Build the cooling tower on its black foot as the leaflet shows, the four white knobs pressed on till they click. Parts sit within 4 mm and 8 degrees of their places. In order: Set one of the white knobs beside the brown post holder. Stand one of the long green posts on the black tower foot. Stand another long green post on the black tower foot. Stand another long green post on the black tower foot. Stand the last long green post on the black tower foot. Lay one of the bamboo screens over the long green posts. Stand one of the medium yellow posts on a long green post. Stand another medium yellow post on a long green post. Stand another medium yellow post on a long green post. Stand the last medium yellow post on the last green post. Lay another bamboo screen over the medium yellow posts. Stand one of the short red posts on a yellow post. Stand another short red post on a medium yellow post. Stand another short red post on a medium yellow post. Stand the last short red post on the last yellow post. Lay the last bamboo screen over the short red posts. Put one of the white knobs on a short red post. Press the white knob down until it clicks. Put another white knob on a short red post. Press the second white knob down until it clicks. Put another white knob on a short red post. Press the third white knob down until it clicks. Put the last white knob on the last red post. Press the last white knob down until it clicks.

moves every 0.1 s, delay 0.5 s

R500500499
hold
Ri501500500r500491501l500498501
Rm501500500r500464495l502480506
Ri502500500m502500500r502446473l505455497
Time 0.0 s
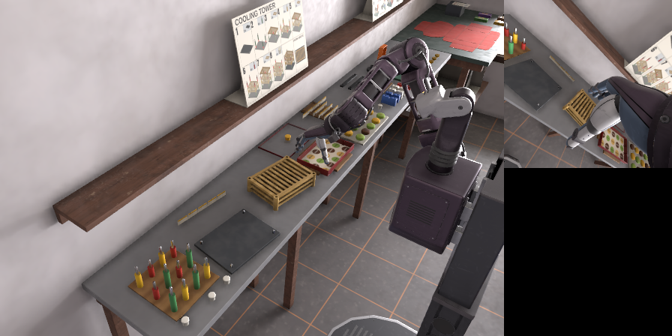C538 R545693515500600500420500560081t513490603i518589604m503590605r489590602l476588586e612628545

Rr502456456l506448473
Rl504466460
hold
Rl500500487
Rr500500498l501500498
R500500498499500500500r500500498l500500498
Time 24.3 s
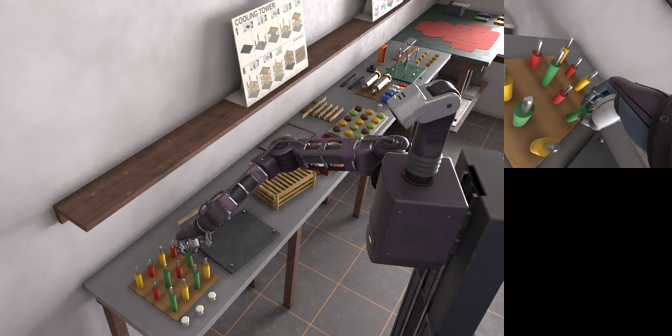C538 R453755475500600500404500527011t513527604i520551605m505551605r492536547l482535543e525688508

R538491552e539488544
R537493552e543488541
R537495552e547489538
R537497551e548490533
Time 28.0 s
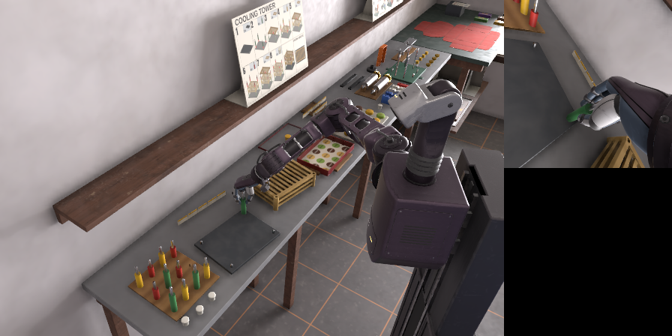C538 R494755533500600500404500527013t512526604i520551606m504551605r491536547l482535543e571677547

R500492498t501496500i500504500m501505501r500500504
R498481495i500504500r500500503l501498504
R494473485r500500502l500500503e498490501
R487473469500498501500t500498500e488492498
R481477455500497501500r500500502l500500501e475496493
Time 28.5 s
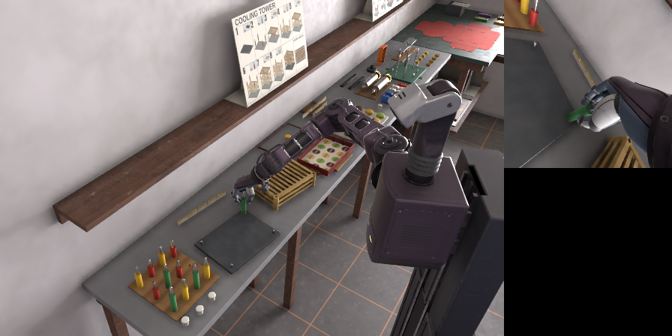C538 R494756533500600500404500527019t512524604i520555605m504555605r491536547l482535543e571677546

R478483448500497500500l500500501
R476486445500497500500r500500502
R476488444500497500500
R477489444500496500500l501500501
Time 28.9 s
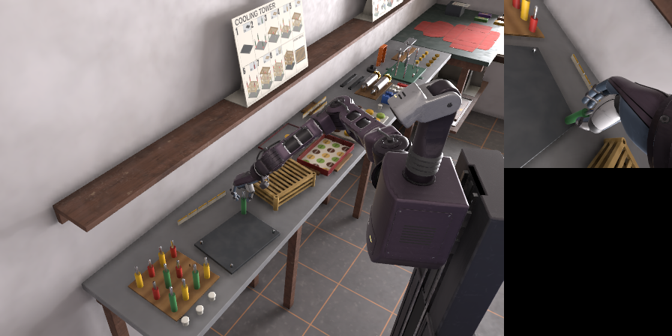C538 R493750531500600500404500527027t513520604i520559605m505559606r491535552l482533547e572675547

R477490444500496500500r500500501
R477490445500496500500e459500473
R477492445500497500500r500499501l500499500
R477493445500497500500l500499500
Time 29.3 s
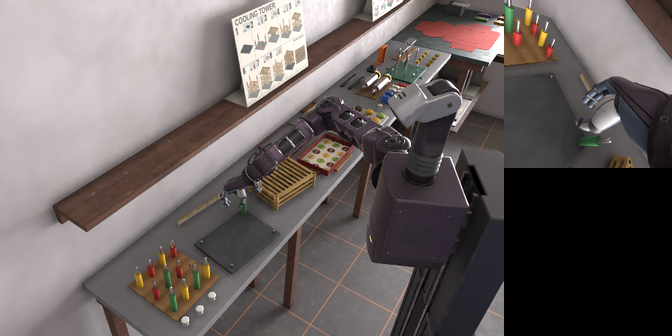C538 R485743513500600500403500524028t513519604i520560605m505560606r491534554l481534549e561675543

R477495444500497500500
R477496445500497501500
R478498446500497501500e468502459
R480501451500497501500
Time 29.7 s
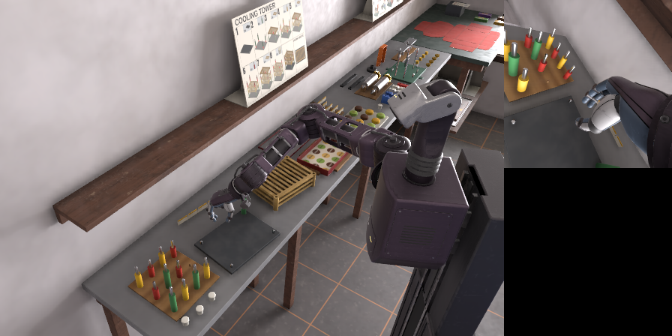C538 R476739493500600500402500519028t513519604i520560605m505560606r491534555l482534550e545676535

R484506460500497500500
R489511472
R495513485
R499511494
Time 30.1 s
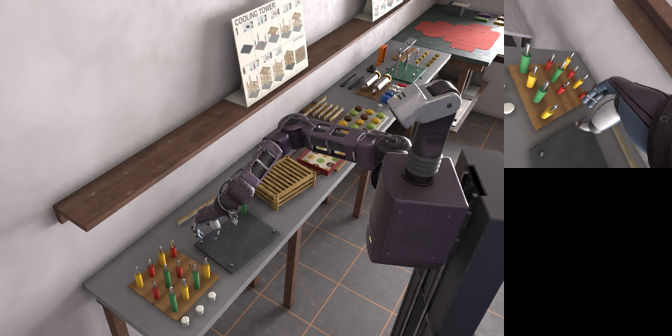C538 R467737472500600500401500515028t513519604i520560605m505560606r491533556l482533550e531678521

R500507498
R501504499
hold
R501500499
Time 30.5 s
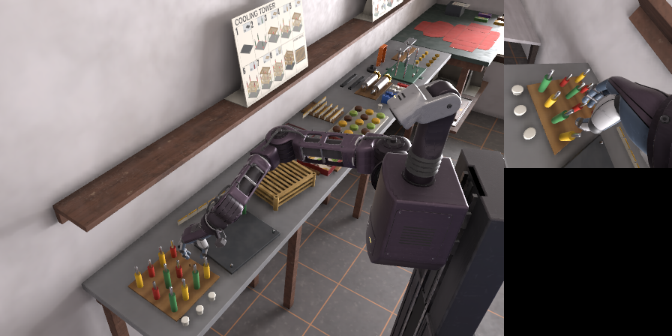C538 R460739456500600500401500512028t513519604i520560605m505560606r491533556l482533550e523680508

hold
hold
R501509498
R501520498
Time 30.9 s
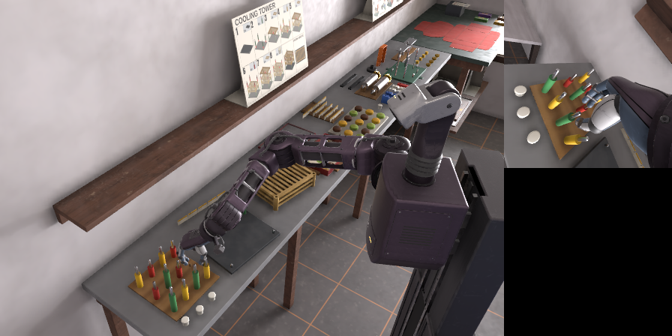C538 R459743455500600500401500512028t513519604i520560605m505560606r491533556l482533550e522682506

R501527498
R501526499e501512494
R501523499
R501519499
R501511499
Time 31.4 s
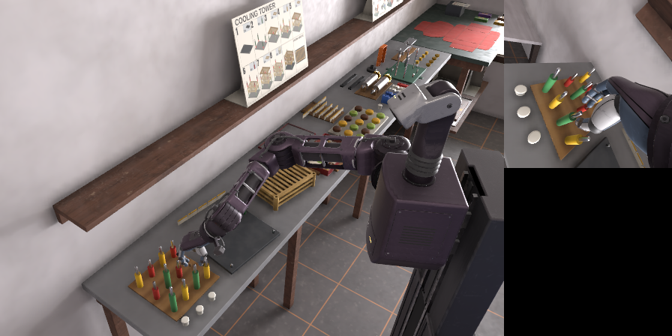C538 R460745455500600500401500512028t513519604i520560605m505560606r491533556l482533550e522682506

hold
hold
Rt500505500i500495500m500494500
hold
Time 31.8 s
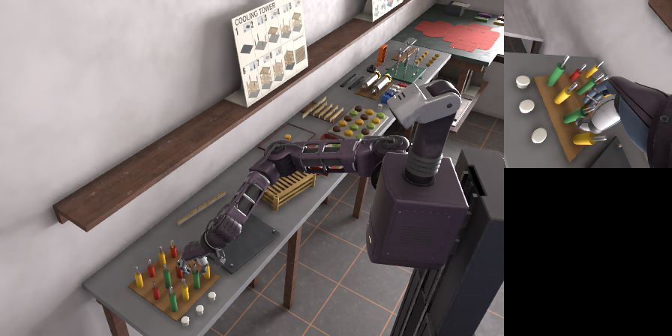C538 R459754455500600500401500512028t513519604i520560605m505560606r491533556l482533550e523688503

Ri500495500m500494500
Rt500504500i500494500m500494500
Rt500503500i500495500m500494500
Rt500504500i500494500m500494500
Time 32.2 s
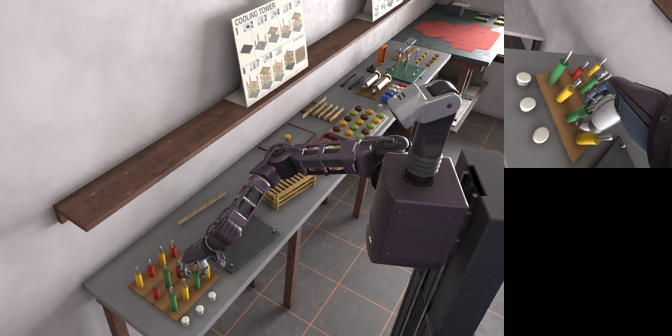C538 R460757455500600500401500512028t513519604i520560605m505560606r491533556l482533550e523689502

Rt500499500i500494500m500499499
Rt500502500i500498500m500498499
Rt501507498i499498499m500496498r500500499
Rt501513497i499497498m499494498r500500497l501500498
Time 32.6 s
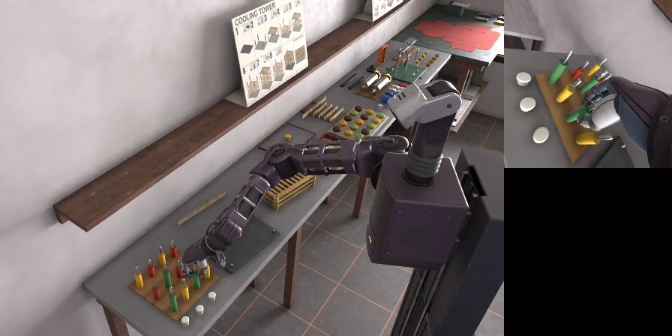C538 R460757455500600500401500512015t513525604i520553606m505552606r491533556l482533550e523689503

R500499499t501511497m499495498
R501493499
R501485498r500500498l501500498
R501474499r500500498
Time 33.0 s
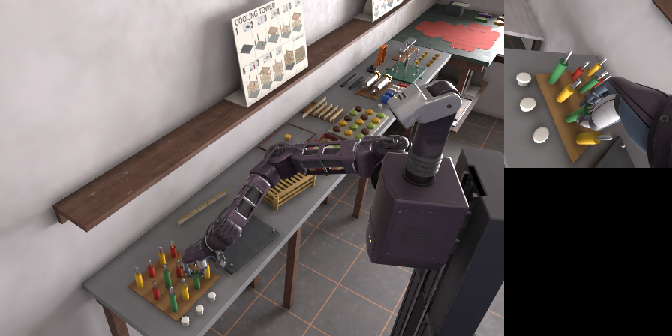C538 R460757455500600500401500512014t512523605i521549606m506550606r491533556l482533550e523689503

R501465500
R505453504r500500498l500500498e500471516
R512447509
R524453520
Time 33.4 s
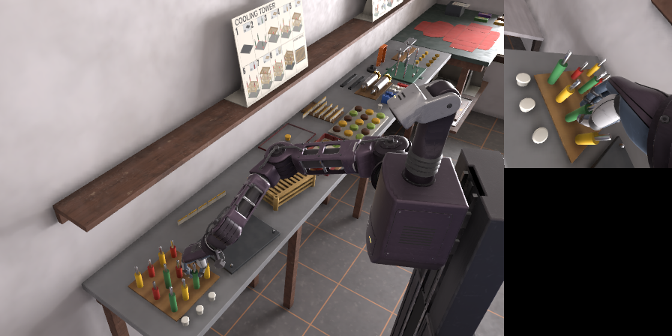C538 R459755455500600500401500512011t513526605i520550605m505549606r491533553l482533548e523689503

R535467530t500510497i499495498m500494497r500501498l500501499
R543486538t501512497i498494498l500501499
R547500541t501512496m500493497l500501499
R548511541r500501499l500501499e542499544
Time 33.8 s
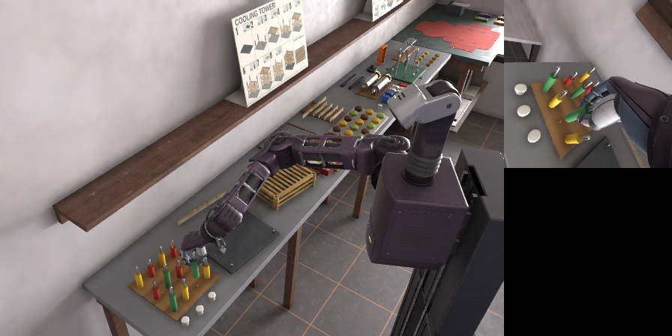C538 R460741456500600500401500512011t513526604i520550605m505549606r492533551l483533546e523683506

R548514541501499500500i499494498r500501499
R547515541l500501499
R547515541
R546514541500500499500
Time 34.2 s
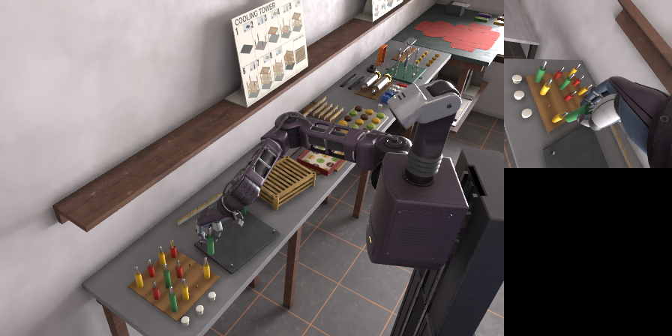C538 R471730465499600500401499512011t513525604i520549605m505549605r492534549l482534544e530674520

R546514540t500512497r500501499
R546514540
R546515540
R540515535
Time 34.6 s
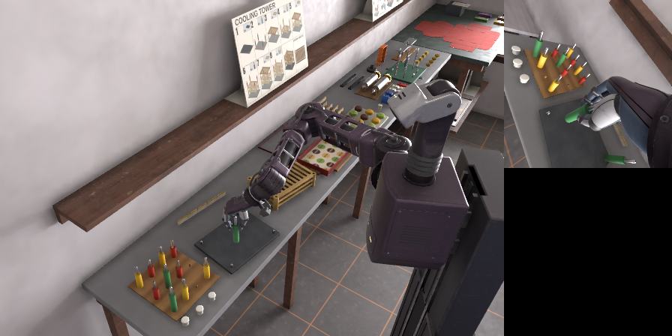C538 R491736483499600500401499511011t513526604i520550605m505549605r492535548l482535543e547675536

R532515528
R520516517
R510515509
R503511502
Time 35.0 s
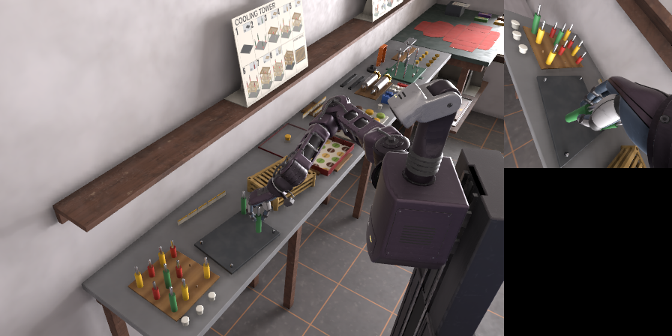C538 R506740497499600500401499511011t512526604i520550605m505549605r492536547l482535543e569675546

R500507500
R500504499
hold
hold
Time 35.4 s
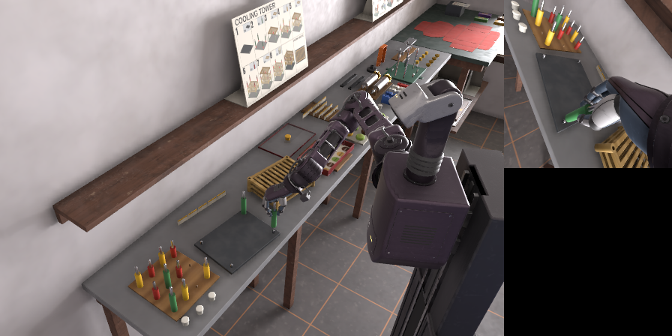C538 R519747509499600500401499511011t512526605i520550605m505549605r492536547l482535543e585673549

hold
hold
hold
R499500499
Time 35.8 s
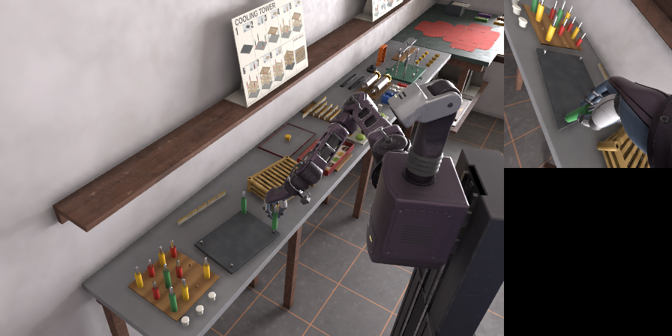C538 R520750510500600500401500511011t512526605i520550605m505549605r492536547l482535543e585674549

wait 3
R499501499
R498503499
R498505499
R499506499
R500506499
R500507499
R500508499
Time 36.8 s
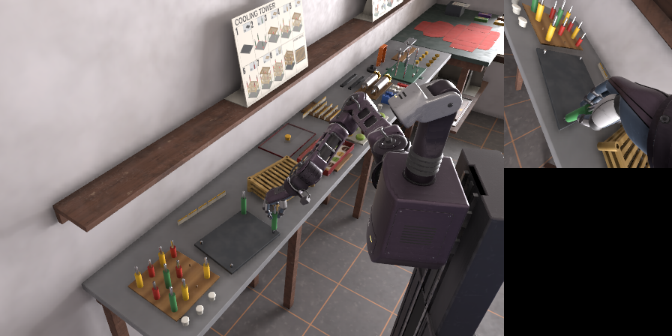C538 R519750510500600500401500511011t512526605i520550605m505549605r492536547l482535543e585674549

R500508499
R500505499
hold
hold
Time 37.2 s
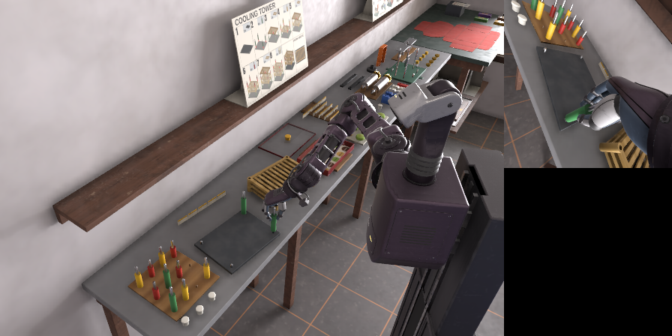C538 R519752510500600500401500511011t512526605i520550605m505549605r492536547l482535543e584675549

R500500499
hold
Rt500506498i500497499m500497498
Rt500501500i500500501m500499500
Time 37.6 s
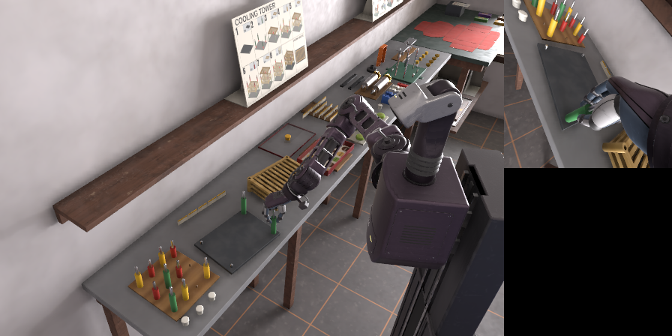C538 R519755509500600500401500511011t512526605i520550605m505549605r492536547l482535543e583676549

Rt500498500i500502500m500502500
Rt500496500i500504500m500504500
Rt500496500i500505500m500505500
Ri500504500
Rt501500500i500503500m500504500r500499502l500500501
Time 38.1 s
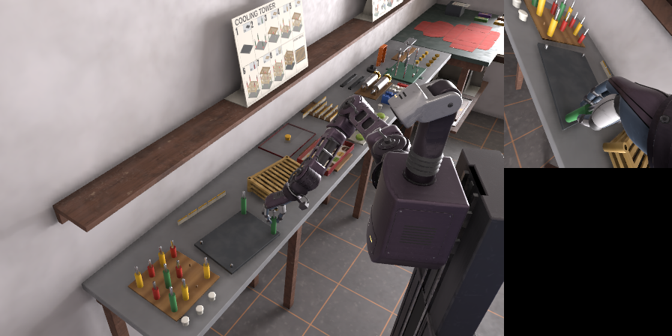C538 R519755509500600500401500511011t512525605i520550605m505549605r492536547l482535543e583676549

Rt500501500r500498505l500499503
R499492499t500498500i500504500m500505500r500500504
R499479498r500500503l501498504
R494463495r500500502l500500503
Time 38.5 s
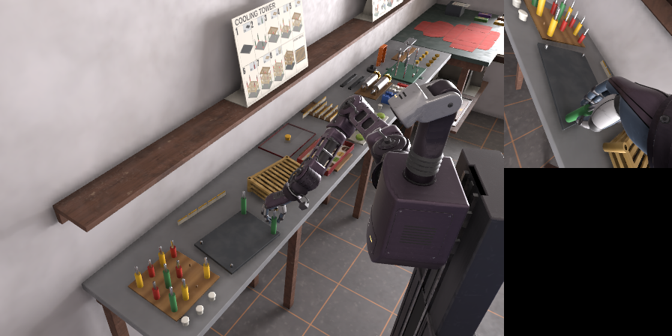C538 R519755509500600500401500511017t512522605i520552606m505551605r492536547l482535543e583676549

R487451490t500499500
R475451482r500500502l500500501e484489500
R463462474l500500501e462493496
R453477468r500500503l501499502
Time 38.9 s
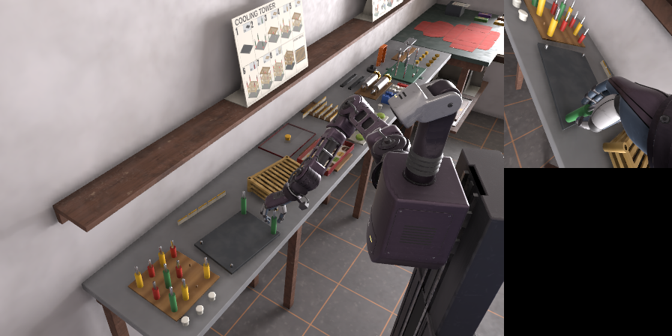C538 R519755509500600500401500511023t513521605i520557606m505557605r492534551l482534545e583676549

R448490465r500500502l500500501
R447497464
R448501463l500500501
R448502463r500499500
